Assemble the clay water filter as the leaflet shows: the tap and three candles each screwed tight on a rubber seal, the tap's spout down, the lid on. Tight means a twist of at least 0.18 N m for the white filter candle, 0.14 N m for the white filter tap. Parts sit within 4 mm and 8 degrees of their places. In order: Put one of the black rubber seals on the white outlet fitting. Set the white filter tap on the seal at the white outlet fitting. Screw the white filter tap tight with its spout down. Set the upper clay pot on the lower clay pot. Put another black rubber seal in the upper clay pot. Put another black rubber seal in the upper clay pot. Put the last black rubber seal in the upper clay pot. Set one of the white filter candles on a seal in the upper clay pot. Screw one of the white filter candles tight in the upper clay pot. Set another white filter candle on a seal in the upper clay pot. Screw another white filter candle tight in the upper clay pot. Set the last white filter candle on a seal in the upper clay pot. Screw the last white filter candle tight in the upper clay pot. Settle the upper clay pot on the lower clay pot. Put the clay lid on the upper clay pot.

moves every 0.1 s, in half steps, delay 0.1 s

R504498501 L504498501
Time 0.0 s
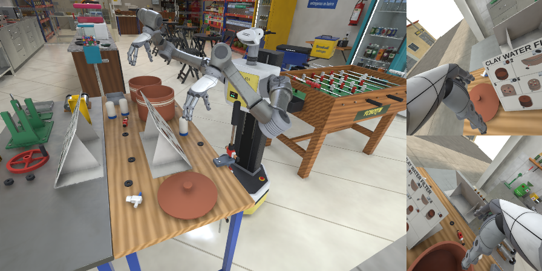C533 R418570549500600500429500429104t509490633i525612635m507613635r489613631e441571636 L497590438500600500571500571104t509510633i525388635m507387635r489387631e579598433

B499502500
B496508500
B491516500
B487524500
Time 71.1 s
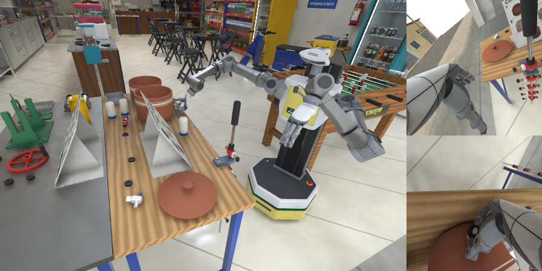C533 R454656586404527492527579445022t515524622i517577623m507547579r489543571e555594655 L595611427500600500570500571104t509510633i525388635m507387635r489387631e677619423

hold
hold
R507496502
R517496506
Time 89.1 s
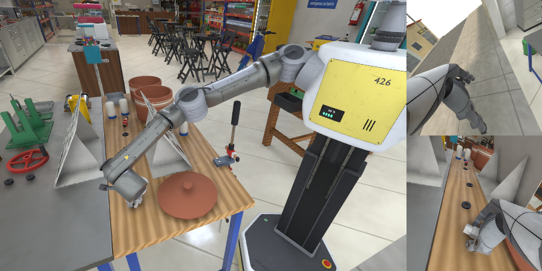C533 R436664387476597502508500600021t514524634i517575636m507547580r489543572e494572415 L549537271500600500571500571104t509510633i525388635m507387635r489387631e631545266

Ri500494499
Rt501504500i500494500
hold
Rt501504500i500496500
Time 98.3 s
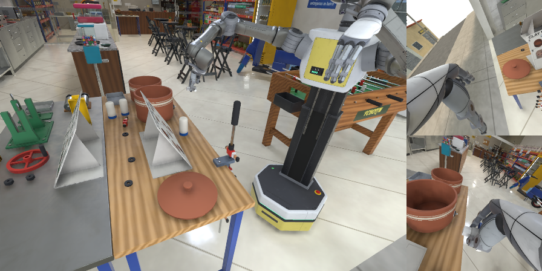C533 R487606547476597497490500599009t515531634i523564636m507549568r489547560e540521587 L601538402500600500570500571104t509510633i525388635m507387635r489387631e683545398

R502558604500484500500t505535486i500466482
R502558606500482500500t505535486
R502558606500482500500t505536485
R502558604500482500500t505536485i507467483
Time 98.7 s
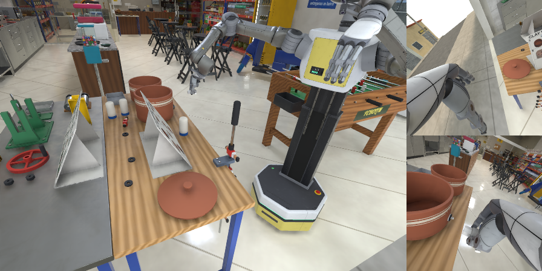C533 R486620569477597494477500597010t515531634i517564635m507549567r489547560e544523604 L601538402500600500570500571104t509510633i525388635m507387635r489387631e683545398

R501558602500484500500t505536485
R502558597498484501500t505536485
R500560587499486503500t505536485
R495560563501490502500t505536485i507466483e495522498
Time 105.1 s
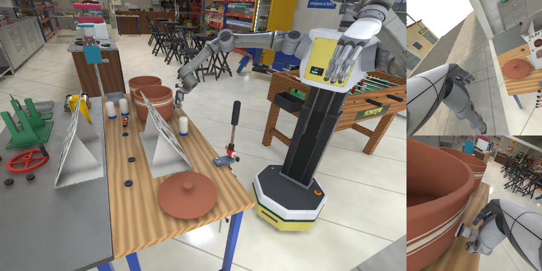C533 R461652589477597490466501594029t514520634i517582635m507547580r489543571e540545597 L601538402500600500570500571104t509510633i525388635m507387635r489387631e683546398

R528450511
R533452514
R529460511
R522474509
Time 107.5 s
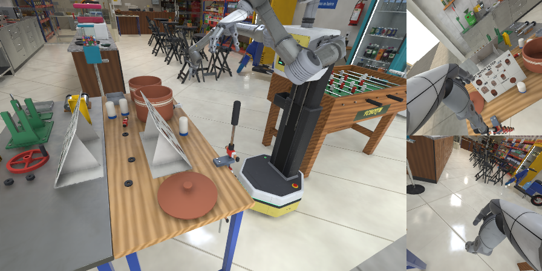C533 R477640711475597499506502600029t514520634i516582635m507547580r489543571e553532693 L524537484501600499593500538104t509510633i525388635m507387635r489387631e599546446

hold
hold
hold
hold
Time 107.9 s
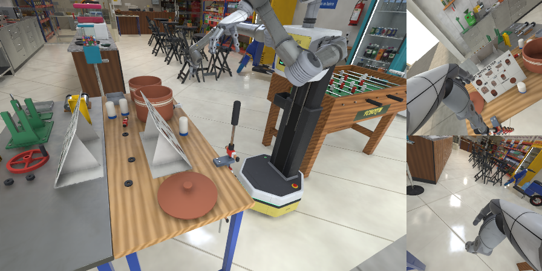C533 R478639709475597500506501600029t514520634i516582635m507547580r489543571e553533694 L524538482500600500593500538104t509510633i525388635m506387635r489387631e597546447

hold
hold
hold
R503496497 L505500496
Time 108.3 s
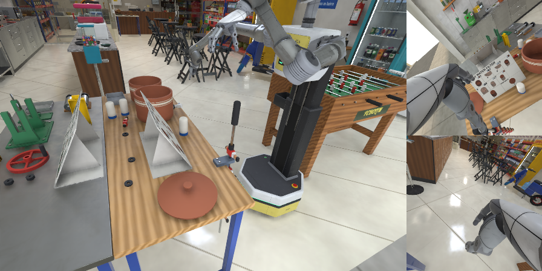C533 R477640710475597500506502600029t514520634i516582635m507547580r489543571e553533694 L524538483500600500593500538104t509510633i525388635m506387635r489387631e597546447

R503504501e494512496 L503504501e495506504
R503514501e496522495 L501514504e498516505
R502524499e497530497 L503524501e497526503
R504530499e496536495 L504530499e498532501
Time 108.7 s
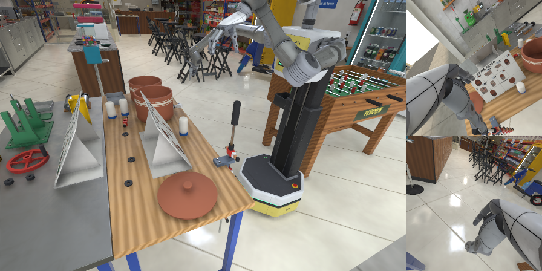C533 R477642710475597500506501600029t514520634i516582635m507547580r489543571e553535694 L524540483500600500593500538104t509510633i525388635m506387635r489387631e597547447

R503536497e494544496 L505538496e498540501
R503542497e494550496 L505546496e498546501
R502550499e493556494 L504552499e500552500
R502550499e493554494 L502550499e499550503
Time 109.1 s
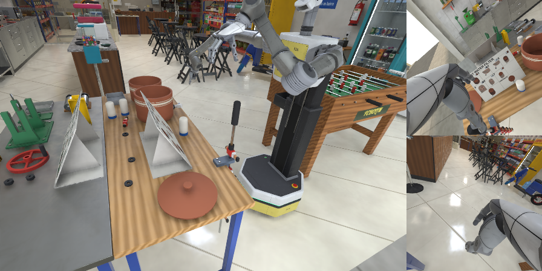C533 R477652710475597500506501600029t514520634i516582635m507547580r489543571e552543694 L524550483500600500593500538104t509510633i525388635m506387635r489387631e597556447

R504540499e494546496 L502540499e497542503
R504534499e497540497 L504536501e498536501
R504534499e497544497 L506538500e498540501
R502538499e497548497 L504540499e497544503
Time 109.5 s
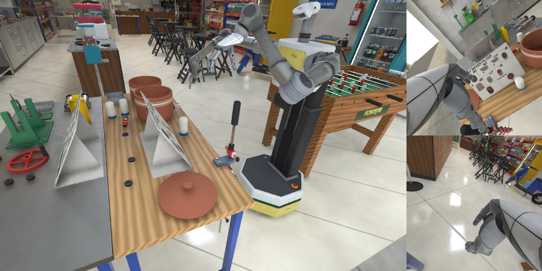C533 R477662710475597500506501600029t514520634i516582635m507547580r489543571e552553694 L524559483500600500593500538104t509510633i525388635m506387635r489387631e598565447

R502536499e496546495 L502538499e497542503
R502538499e496546495 L502540499e499542503
R502540499e497548497 L504542499e498544501
R504542499e497550497 L506542498e499546503
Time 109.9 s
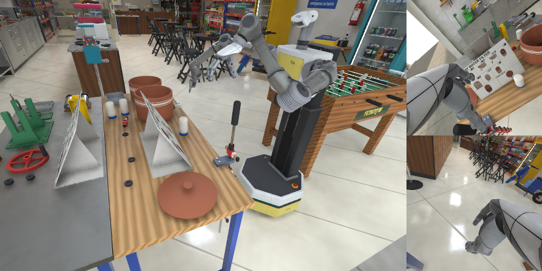C533 R477671710475597500506501600029t514520634i516582635m507547580r489543571e552562694 L524569483500600500593500538104t509510633i525388635m506387635r489387631e597575447

R504534499e496542495 L504536499e499538503
R502534499e496542495 L504538499e499538503
R501536497e494544496 L504538499e496538501
R504540499e494546496 L504538499e497540503
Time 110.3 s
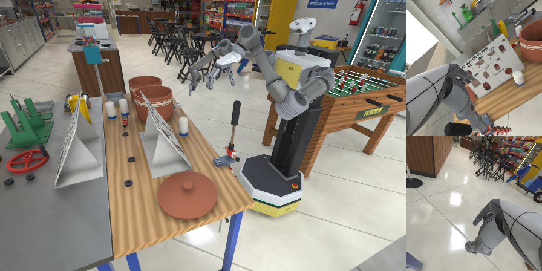C533 R477679710475597500506501600029t514520634i516582635m507547580r489543571e552571694 L524578483500600500593500538104t509510633i525388635m506387635r489387631e598584447

R502532499e497540497 L502534499e497536503
R502528499e497538497 L502532499e497534503
R502532499e496540495 L504534499e498536501
R502538499e496546495 L504540499e498542501
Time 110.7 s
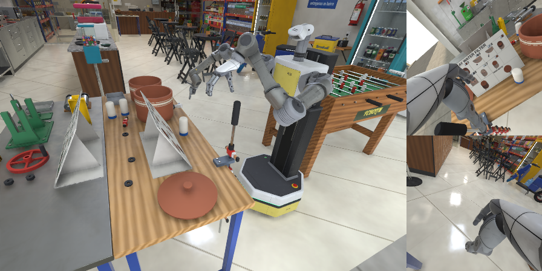C533 R477687710475597500506501600029t514520634i516582635m507547580r489543571e552579694 L524585483500600500593500538104t509510633i525388635m506387635r489387631e597592447

R502540499e497548497 L504542499e497544503
R504538499e497546497 L504538499e499542503
R504534499e497542497 L504536499e498538501
R502536499e497544497 L504536499e498540501
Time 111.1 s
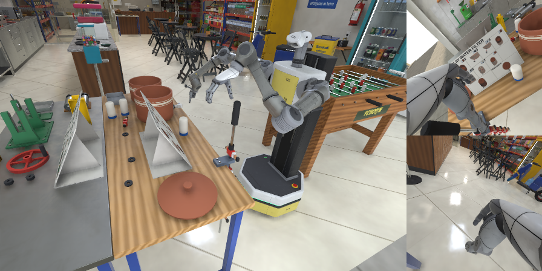C533 R477697710475597500506501600029t514520634i516582635m507547580r489543571e552588694 L524594483500600500593500538104t509510633i525388635m506387635r489387631e597601447

R502536499e497546497 L502538499e497540503
R502532499e497542499 L502534499e495538504
R502524499e500534500 L504526499e495530504
R502514499e497526499 L504516499e498522501
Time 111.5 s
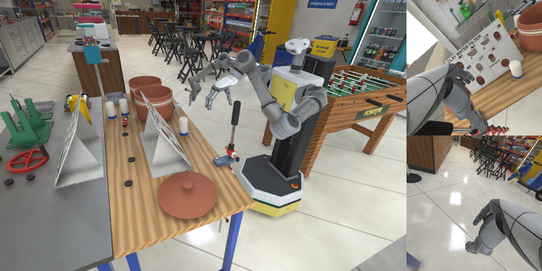C533 R477705710475597500506501600029t514520634i516582635m507547580r489543571e552597694 L524602483500600500593500538104t509510633i525388635m506387635r489387631e597609447

R502506499 L504506499
hold
R504498499
hold
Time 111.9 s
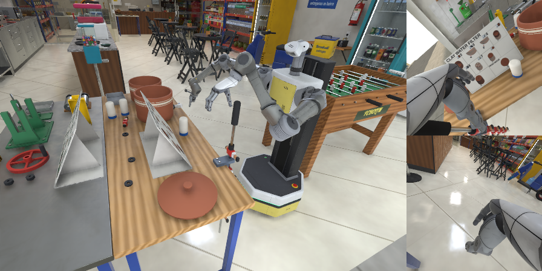C533 R477706710475597500506501600029t514520634i516582635m507547580r489543571e553599694 L524604483500600500593500538104t509510633i525388635m506387635r489387631e597612447

R502498499
hold
R501492497t500502500i500498500
R502482495498500501500t501508499i501492499m500500499r500500499
R504466482493504505500t500502500i500498500m499500500r500500501 L504500499
R506450464486508507500
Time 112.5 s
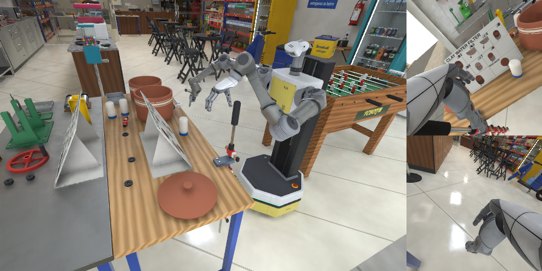C533 R477705709475597499506502600025t514522634i517580635m507547580r489543571e553598695 L524604483500600500593500538104t509510633i525388635m506387635r489387631e597612447

R507438442478510510500m500500501r500500501
R509434426471512515500
R509434414468514518500
R509436409466516517500
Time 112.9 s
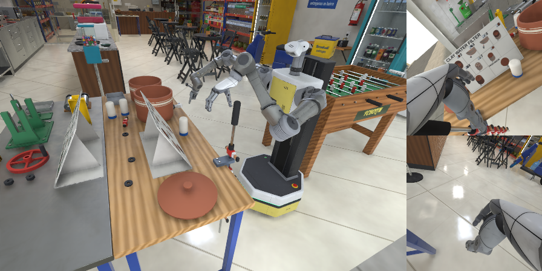C533 R478693697466593487512518598025t514522634i517580635m507547580r489543572e560591699 L524604483500600500593500538104t509510633i525388635m506387635r489387631e597612447

R511440407464516517500
R512444406462516518500
R510446405462516518500
R510446405462516518500
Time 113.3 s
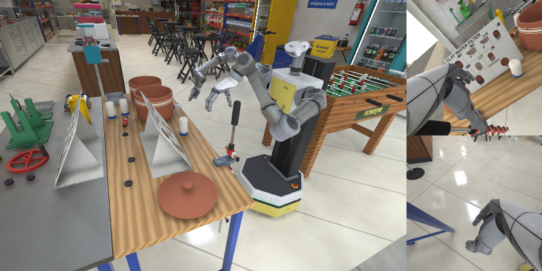C533 R479679677451582470520544588025t514522634i517580635m507547580r489543572e566586703 L524604483500600500593500538104t509510633i525388635m506387635r489387631e597612447

R510446405464516517500
R511446402464516517500
R511446402463516520500
R511446402463514520500
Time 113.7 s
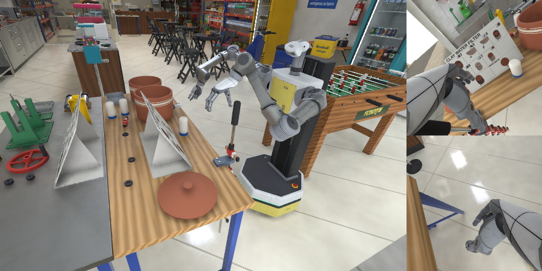C533 R481667656436564458522568570025t514522634i517580635m507547580r489543572e570583704 L524604483500600500593500538104t509510633i525388635m506387635r489387631e597612447

R511448402464514517500
R509448403464516517500e485492488
R509448403464516519500e479492484
R511448402464514519500
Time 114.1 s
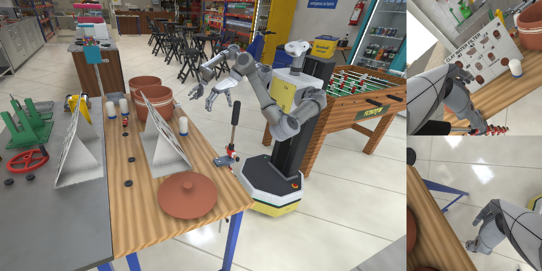C533 R482655634423542452518587546025t514522634i517580635m507547580r489543572e569581703 L524604483500600500593500538104t509510633i525388635m506387635r489387631e597612447

R510450400464514517500
R510450400464516517500
R509458407466516519500
R508474418470514517500
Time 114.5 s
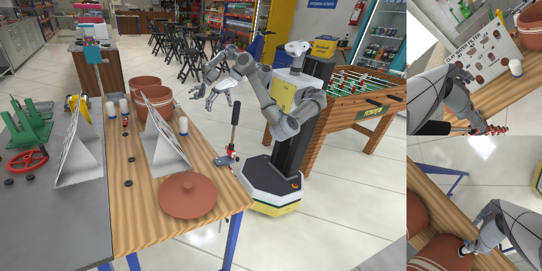C533 R483644613413518454509598519025t514522634i517580635m507547580r489543572e562581699 L524604483500600500593500538104t509510633i525388635m506387635r489387631e597612447

R508502435477510513500e452516462
R506532457484506508500
R504550477491504503500
R506558493
